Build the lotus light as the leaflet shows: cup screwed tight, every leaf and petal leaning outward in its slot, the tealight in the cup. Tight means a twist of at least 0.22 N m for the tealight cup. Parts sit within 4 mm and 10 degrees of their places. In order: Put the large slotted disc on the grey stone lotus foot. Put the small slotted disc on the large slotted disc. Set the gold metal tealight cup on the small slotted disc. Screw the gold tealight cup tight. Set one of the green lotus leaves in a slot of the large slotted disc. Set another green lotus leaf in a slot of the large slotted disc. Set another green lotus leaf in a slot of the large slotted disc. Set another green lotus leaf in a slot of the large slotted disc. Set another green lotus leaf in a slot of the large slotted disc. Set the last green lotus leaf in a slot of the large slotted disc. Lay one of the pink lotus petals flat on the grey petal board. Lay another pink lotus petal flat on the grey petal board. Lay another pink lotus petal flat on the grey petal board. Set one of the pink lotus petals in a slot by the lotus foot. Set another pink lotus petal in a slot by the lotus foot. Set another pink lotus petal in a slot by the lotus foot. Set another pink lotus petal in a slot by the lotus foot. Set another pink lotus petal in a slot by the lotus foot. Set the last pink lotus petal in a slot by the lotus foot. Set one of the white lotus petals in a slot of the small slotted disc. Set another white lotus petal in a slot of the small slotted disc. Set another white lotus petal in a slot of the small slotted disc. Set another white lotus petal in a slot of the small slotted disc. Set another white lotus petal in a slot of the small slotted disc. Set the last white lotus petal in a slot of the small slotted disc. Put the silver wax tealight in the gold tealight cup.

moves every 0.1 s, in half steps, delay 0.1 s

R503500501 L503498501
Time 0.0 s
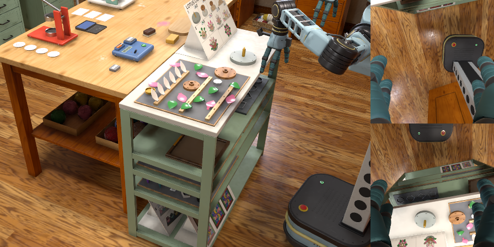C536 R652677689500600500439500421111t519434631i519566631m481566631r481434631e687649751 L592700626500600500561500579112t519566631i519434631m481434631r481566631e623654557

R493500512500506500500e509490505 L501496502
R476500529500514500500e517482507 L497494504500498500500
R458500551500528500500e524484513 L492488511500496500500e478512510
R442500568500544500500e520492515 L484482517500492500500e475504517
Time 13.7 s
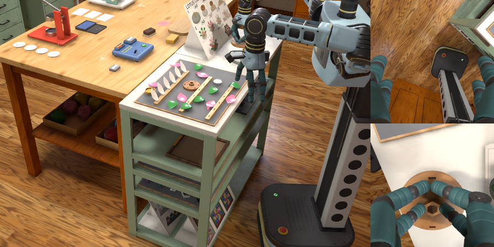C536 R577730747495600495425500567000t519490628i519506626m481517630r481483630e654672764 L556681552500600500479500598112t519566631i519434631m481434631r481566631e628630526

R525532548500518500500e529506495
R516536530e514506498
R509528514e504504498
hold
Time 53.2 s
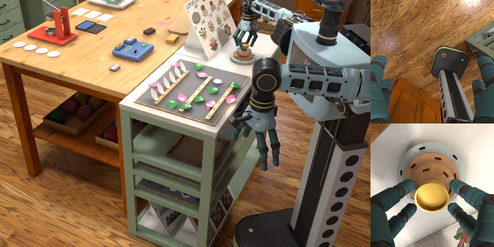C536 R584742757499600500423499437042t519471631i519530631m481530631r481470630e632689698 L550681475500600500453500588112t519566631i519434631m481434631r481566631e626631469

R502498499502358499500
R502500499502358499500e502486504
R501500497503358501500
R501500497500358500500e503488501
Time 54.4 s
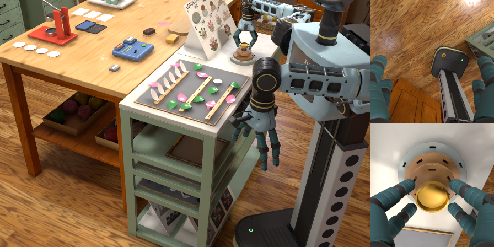C536 R584742757499600499600501493042t519471631i519530631m481530631r481470630e633683699 L550681475500600500453500588112t519566631i519434631m481434631r481566631e626631470

R502500499503358501500
R502498499502358499500e502496499
R501498497500358500500
R499498498500358500500
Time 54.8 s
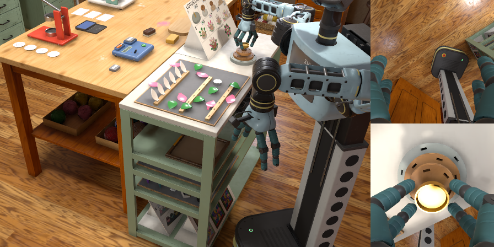C536 R584742758500600500575500566042t519471631i519530631m481530631r481470630e633682699 L550681475500600500453500588112t519566631i519434631m481434631r481566631e626631470

R500498500500358500500e500494500
R502498499500356500500
R502498499500356500500
R502500499500358500500e500496500
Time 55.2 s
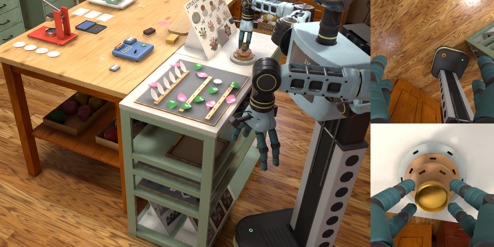C536 R584742757500600500505500600042t519471631i519530631m481530631r481470630e633680699 L550681475500600500453500588112t519566631i519434631m481434631r481566631e626631469

R502500499501382502500
R502500499500424500500
Rt500504500i500496500m500495500r500504500
R502498499500488500500
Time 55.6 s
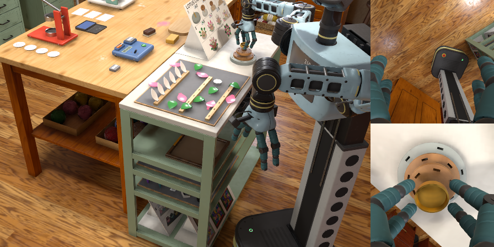C536 R584742757500600500447500585042t519471631i519530631m481530631r481470630e633680699 L550681475500600500453500588112t519566631i519434631m481434631r481566631e626631469

Rt500504500
R502498499t500504500i500496500m500495500r500504500
Rt500504500i500496500m500495500r500504500
Rt500504500m500495500
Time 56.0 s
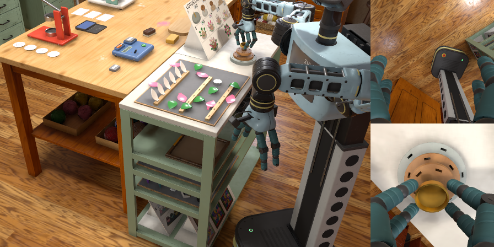C536 R584742757500600500445500583033t519476631i519525631m481524631r481474631e633680699 L550681475500600500453500588112t519566631i519434631m481434631r481566631e626631469

Rt500504500i500496500m500495500r500504500
Rt499499500i500496500m500501500r500504500
Ri500501501r500501501
Rt500505499i500494499m500492498r500506499
Rt500511497i500487496m500483495r500513496
Rt500515495i500480493m500478492r500519493
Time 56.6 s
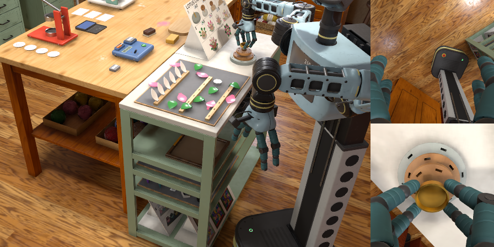C536 R584742757500600500445500584027t519479631i519522631m481521631r481478631e633680699 L550681475500600500453500588112t519566631i519434631m481434631r481566631e626631469

Ri500482493
Rt500512496
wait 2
R502498499500544500500
R502498499500588500500e498506501
R502500499500624500500
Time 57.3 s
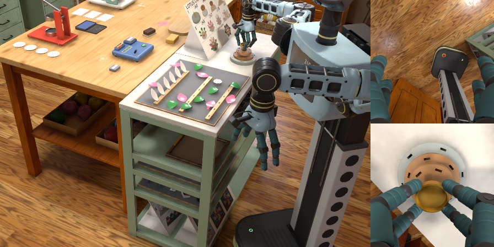C536 R584742757500600500454500589024t519480630i519520630m481520631r481479630e633679699 L550681475500600500453500588112t519566631i519434631m481434631r481566631e626631469

R502500499500636500500e501512497
R501498497500640500500
R502498499500642500500
R500498500500642500500e496508502
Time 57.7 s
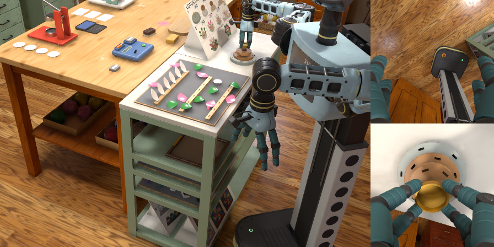C536 R584742757500600500526500596024t519480630i519520630m481520631r481479630e633681699 L550681475500600500453500588112t519566631i519434631m481434631r481566631e626631469

R500498500500642500500
R499500498500642500500e499512498
R500500500500642500500
R500500500500642500500e499512498
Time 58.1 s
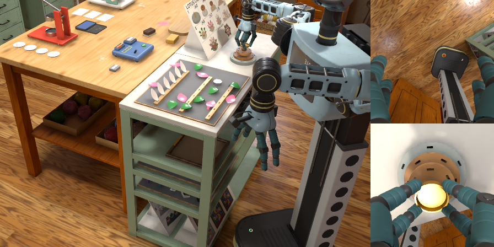C536 R584742757500600500587500549024t519480630i519520630m481520631r481479630e633682699 L550681475500600500453500588112t519566631i519434631m481434631r481566631e626631470

R500498500500642500500
R500498500500642500500e499512498
R500500500500642500500
R500500500500640500500e497512499
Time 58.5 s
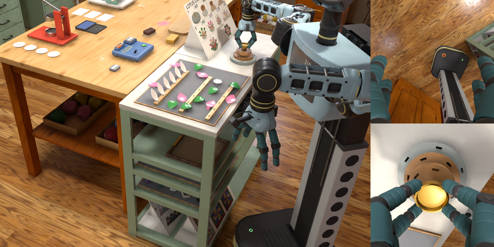C536 R584742757500600499596500473024t519480630i519520630m481520631r481479630e633684699 L550681475500600500453500588112t519566631i519434631m481434631r481566631e626631470

R500500500500640500500
R500498500500642500500e497514499
R500498500499642498500
R500500500499642498500e494514501
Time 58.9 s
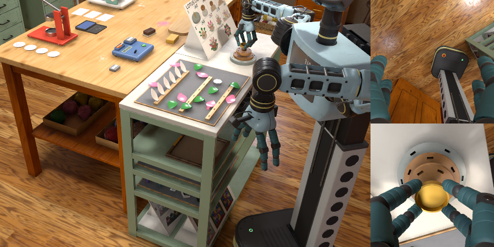C536 R584742757500600500549500413024t519480630i519520630m481520631r481479630e633685699 L550681475500600500453500588112t519566631i519434631m481434631r481566631e626631469

R500500500500642500500
R500498500500642500500e496518497
R500498500500642500500
R501500502498642501500e495520498
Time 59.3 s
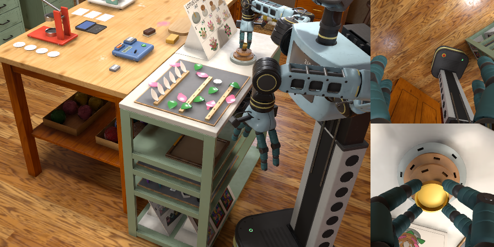C536 R584742757500600500472500404024t519480630i519520630m481520631r481479630e632688698 L550681475500600500453500588112t519566631i519434631m481434631r481566631e626631469

R502500499500642500500
R502500499500642500500e495520498
R502498499500642500500
R502498499498642501500e492522497
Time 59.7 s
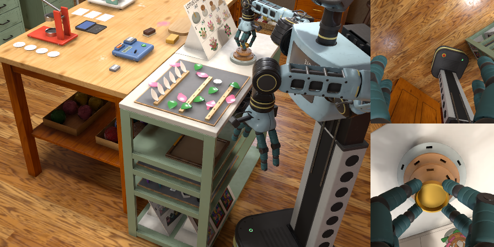C536 R584742757500600500412500452024t519480630i519520630m481520631r481479630e632690698 L550681475500600500453500588112t519566631i519434631m481434631r481566631e626631470

R502498499498642501500
R502498499498642501500
R502498499500634500500e492520497
R502498499500598500500
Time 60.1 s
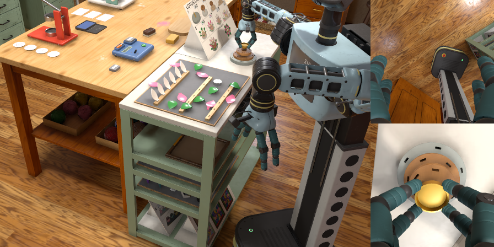C536 R584742757499600500404499529024t519480630i519520630m481520631r481479630e631693697 L550681475500600500453500588112t519566631i519434631m481434631r481566631e626631469

hold
hold
R502498499500506500500t499511497m500482494
hold
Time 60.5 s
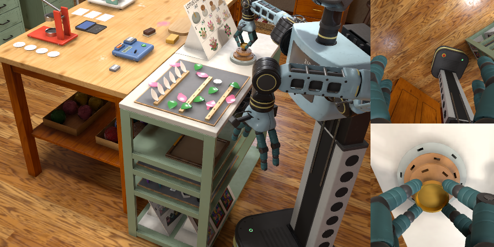C536 R584742757499600500419500558024t519480630i519520630m481520631r481479630e630695697 L550681475500600500453500588112t519566631i519434631m481434631r481566631e626631469

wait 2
Rt500506498i500491497m500491497r500509497
Rt500500499i500499500m500500499r500499500
Rt500498500i500502500m500502500r500498500
Rt500496500i500504500m500504500r500496500
Rt500493500i500507500m500508500r500493500
Rt499492500i500508500m500509500r500492500
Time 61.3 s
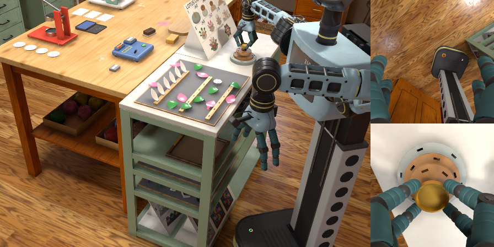C536 R584742757499600500419500559031t519476630i519523631m481523631r481476630e630695697 L550681475500600500453500588112t519566631i519434631m481434631r481566631e626631469

Rt499495500m500506500r500495500
Ri500503500
hold
hold
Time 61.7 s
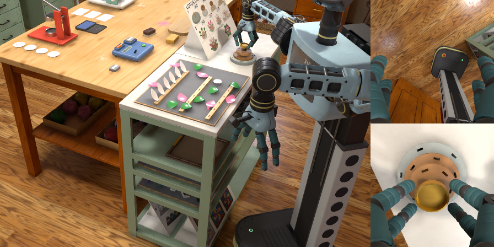C536 R584742757499600500419500559043t518470630i519530631m481530631r481470630e630695697 L550681475500600500453500588112t519566631i519434631m481434631r481566631e626631469

R500500500500476500500
R502500499500434500500
R502500499500394500500t500500501r500500501e504484505
R501498497500370500500
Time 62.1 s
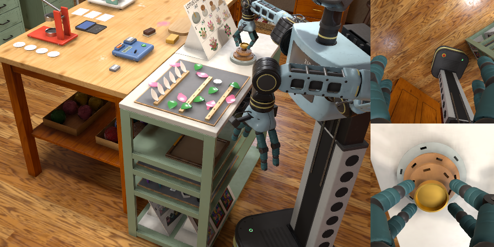C536 R584742757499600500406500534043t518470631i519530631m481530631r481470631e631693697 L550681475500600500453500588112t519566631i519434631m481434631r481566631e626631469

R501498497500362500500e504482505
R501498497500360500500
R502500499500360500500e505482502
R502500499500358500500
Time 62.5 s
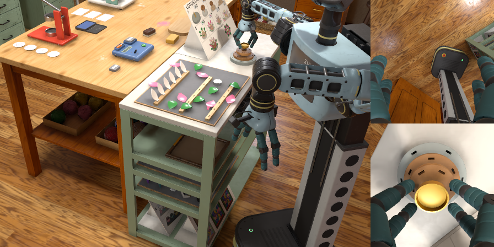C536 R584742757500600499409500459043t518470631i519530631m481530631r481470631e632690698 L550681475500600500453500588112t519566631i519434631m481434631r481566631e626631470

R502500499501358502500e504488503
R502498499501358502500
R502498499501360502500e504490500
R502498499500360500500
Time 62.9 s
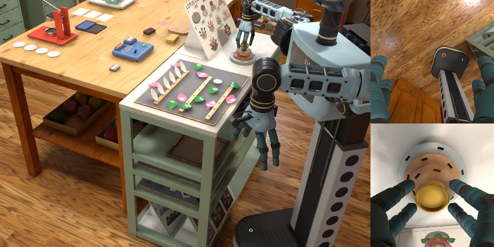C536 R584742757499600499465499406043t518470631i519530631m481530631r481470631e632687698 L550681475500600500453500588112t519566631i519434631m481434631r481566631e626631470

R502498499502358499500e503488501
R501500497500358500500
R501498497501358502500
R502498499501358502500e503490501
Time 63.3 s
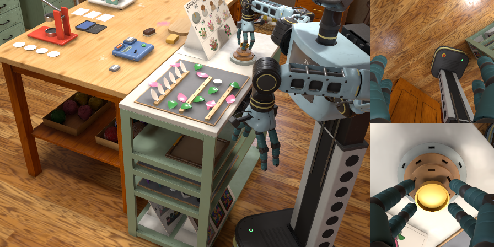C536 R584742757500600499542499409043t518470631i519530631m481530631r481470631e633685699 L550681475500600500453500588112t519566631i519434631m481434631r481566631e626631470

R502498499501358502500
R500498500501358502500e499492503
R500500500500360500500
R502500499500360500500e499490503
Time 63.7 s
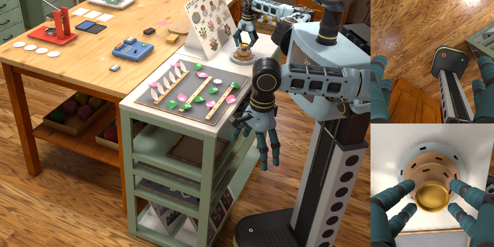C536 R584742757500600499594500466043t518470631i519530631m481530631r481470631e633683699 L550681475500600500453500588112t519566631i519434631m481434631r481566631e626631469

R502500499501360502500
R502498499501358502500e504496498
R502498499501358502500
R502498499501358502500e502498499
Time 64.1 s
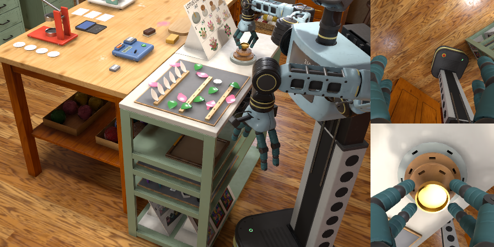C536 R584742757500600500591500542043t518470631i519530631m481530631r481470631e633682699 L550681475500600500453500588112t519566631i519434631m481434631r481566631e626631470

R502498499500358500500
R502500499500358500500
R502500499500358500500e500496500
R502500499500360500500
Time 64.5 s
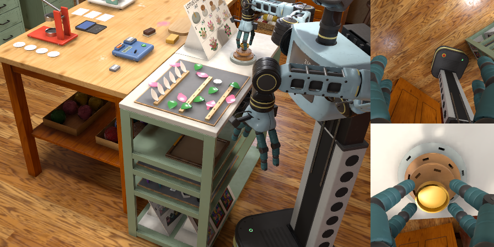C536 R584742757500600500533500594043t518470631i519530631m481530631r481470631e633680699 L550681475500600500453500588112t519566631i519434631m481434631r481566631e626631469

R501498497501360502500
R502498499501358502500e499494503
R502498499500382500500
R502498499500424500500
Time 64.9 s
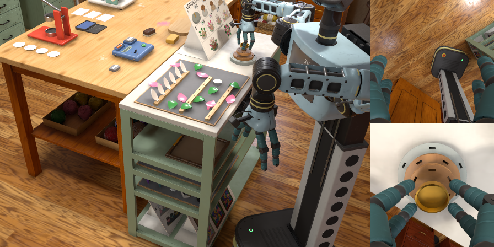C536 R584742757500600500459500591043t518470631i519530631m481530631r481470631e633680699 L550681475500600500453500588112t519566631i519434631m481434631r481566631e626631469

R502500499500464500500t500505500i500496501m500495501r500506500
Rm500495501
Rt500505500i500496500m500495500
R502498499t500506500i500495500m500494500r500506500
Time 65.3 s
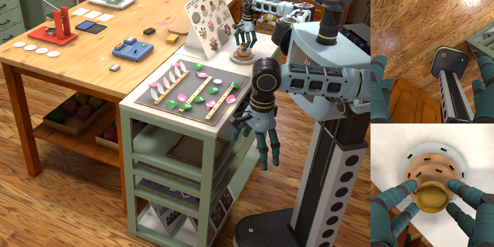C536 R584742757500600500445500583035t518475631i519527631m481526632r481475631e633679699 L550681475500600500453500588112t519566631i519434631m481434631r481566631e626631469

Rt500506500i500494500m500494500r500506500
Rt500503500m500494500r500506500
Rt500500499i500495500m500499500r500501500
Rt500506498i500493498m500492497r500508497
Rt500512496i500486495m500485494r500515494
Rt500516495i500481492m500479492r500522491
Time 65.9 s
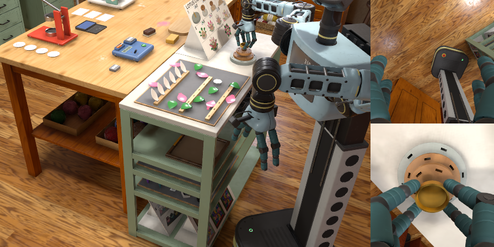C536 R584742757500600500445500584025t519479631i519521631m481521631r481480631e633679699 L550681475500600500453500588112t519566631i519434631m481434631r481566631e626631469

hold
Ri500482493
Rt499513496
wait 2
R500498500500544500500e498504501
R500498500500588500500
R500498500500624500500e498506501
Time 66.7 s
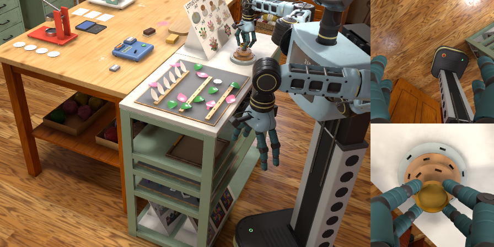C536 R584742757500600500461500592024t519480631i519521631m481520631r481480631e633680699 L550681475500600500453500588112t519566631i519434631m481434631r481566631e626631469

R502498499500636500500
R502498499500640500500e498510501
R502498499500642500500
R500498500500642500500e499512498
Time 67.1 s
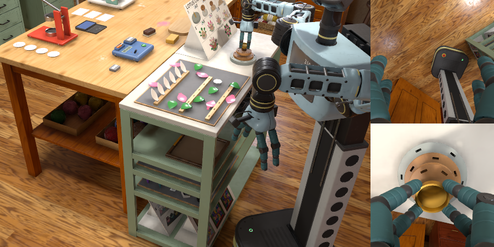C536 R584742757500600500536500593024t519480631i519521631m481520631r481480631e633681699 L550681475500600500453500588112t519566631i519434631m481434631r481566631e626631469

R500498500500642500500
R502498499500642500500e498510501
R502498499500642500500
R502498499500642500500e498510501
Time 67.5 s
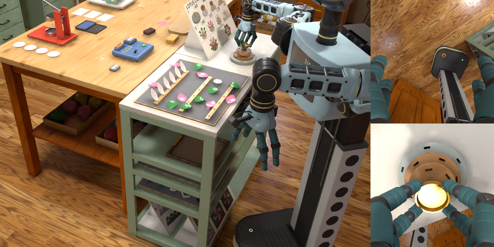C536 R584742757500600500592500540024t519480631i519521631m481520631r481480631e633682699 L550681475500600500453500588112t519566631i519434631m481434631r481566631e626631469

R502498499500642500500
R502498499500642500500e499512498
R502498499500642500500
R502498499499640498500e496514500
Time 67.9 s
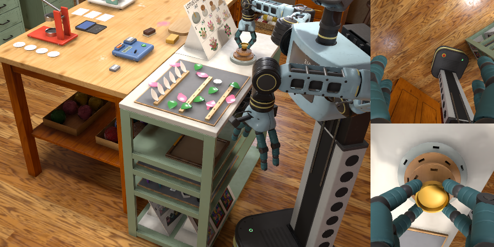C536 R584742757500600500593500463024t519480631i519521631m481520631r481480631e633683699 L550681475500600500453500588112t519566631i519434631m481434631r481566631e626631469

R502498499499640498500
R502498499500642500500
R502498499500642500500e497512499
R502498499500642500500
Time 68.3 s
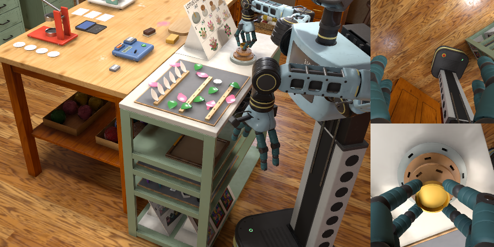C536 R584743757500600500540500408024t519480631i519521631m481521631r481480631e633685699 L550681475500600500453500588112t519566631i519434631m481434631r481566631e626631470

R502498499500642500500e496518497
R502498499500642500500
R502498499500642500500e496518497
R502498499500642500500
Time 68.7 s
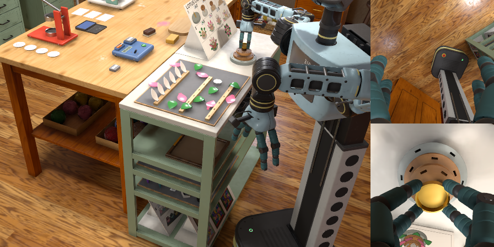C536 R584743757500600500463500407024t519480631i519521631m481521631r481480631e632687698 L550681475500600500453500588112t519566631i519434631m481434631r481566631e626631469

R502498499500642500500e495518498
R502498499500642500500
R502498499500642500500e494522496
R501498497498642501500
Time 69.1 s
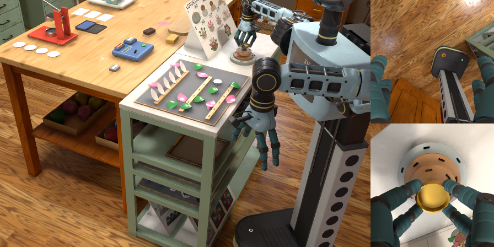C536 R584743757500600500408500461024t519480631i519521631m481521631r481480631e632690698 L550681475500600500453500588112t519566631i519434631m481434631r481566631e626631469

R502498499498642501500
R500498500500642500500e494518496
R500498500500634500500
R500498500500598500500
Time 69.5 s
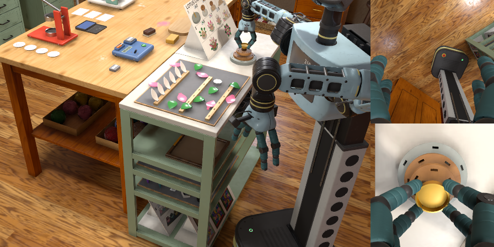C536 R584743757500600500407500538024t519480631i519521631m481520631r481480631e631693697 L550681475500600500453500588112t519566631i519434631m481434631r481566631e626631469

hold
hold
Rt499512496i501481493m501481493r501519493
hold
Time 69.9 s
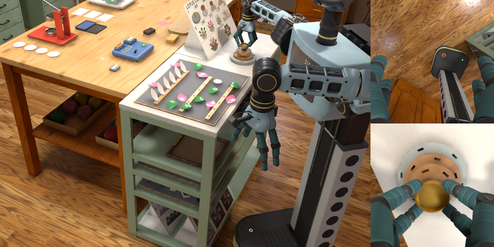C536 R584743757500600499419500559024t519480631i519521631m481520631r481480631e630694697 L550681475500600500453500588112t519566631i519434631m481434631r481566631e626631470

hold
Rt500506498i500490497m500490497r500510497
Rt500501500i500501500m500501500r500501500
Rt500498500i500502500m500502500r500498500
Rt500496500i500504500m500504500r500496500
Rt500492500i500508500m500507500r500492500
Rt499492500i500509500m500508500r500492500
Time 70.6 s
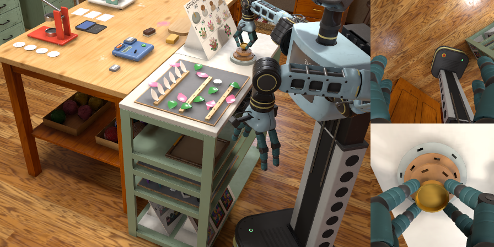C536 R584743758500600499419500558033t519475631i519525631m481524631r481475631e630694697 L550681475500600500453500588112t519566631i519434631m481434631r481566631e626631470

Ri500505500m500505500
Rt500498500r500497500
Rr500499500
Rt500501500
R501500497500478500500
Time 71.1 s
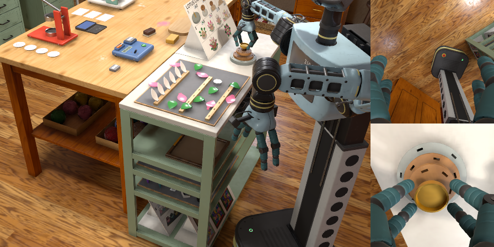C536 R584743758500600499419500558044t519470631i519530631m481529631r481470631e630694697 L550681475500600500453500588112t519566631i519434631m481434631r481566631e626631470

R501500497502436499500e504494500
R501498497502396499500
R502498499502370499500e505486502
R502498499500362500500
